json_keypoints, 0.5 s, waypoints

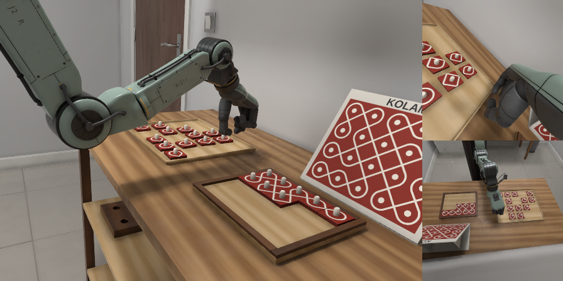R 689 -19 64, 0 -1 -100, 100 4 0, 6, tips 23 38 129, 24 74 131, 8 52 89, -13 48 79. Base. Camera 13 -619 340, 66 68 -31, 73 -68 7
{"arm": {"points": [689.4, -18.4, 183.7, 676.3, -19.5, 63.7, 701.8, -18.5, 63.6], "thumb": [22.8, 38.2, 128.8], "index": [23.9, 73.6, 130.6], "middle": [8.1, 52.2, 89.3], "ring": [-13.2, 48.5, 79.3]}, "base": [0.0, 0.0, 0.000]}

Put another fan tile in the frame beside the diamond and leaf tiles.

{"arm": {"points": [769.1, 144.8, 162.4, 759.0, 137.5, 42.4, 780.1, 152.1, 42.4], "thumb": [22.8, 38.4, 128.8], "index": [23.3, 73.6, 130.7], "middle": [8.1, 52.3, 89.5], "ring": [-13.2, 48.3, 79.1]}}
